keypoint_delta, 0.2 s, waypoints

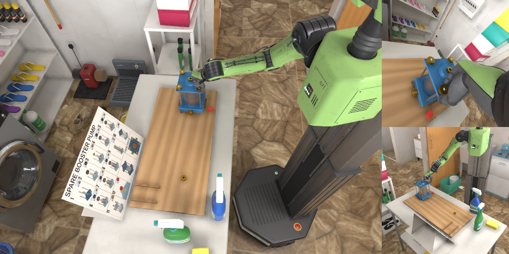R -23 962 840, 1 100 1, -53 0 85, 20, tips 15 22 125, 15 72 125, 6 43 74, -10 40 66. Base. Camera 1169, -6 84 54, 100 7 0

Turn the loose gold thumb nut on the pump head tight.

R494501494521499511506500512t500500500i500500500m500500500r500500499 B500500500
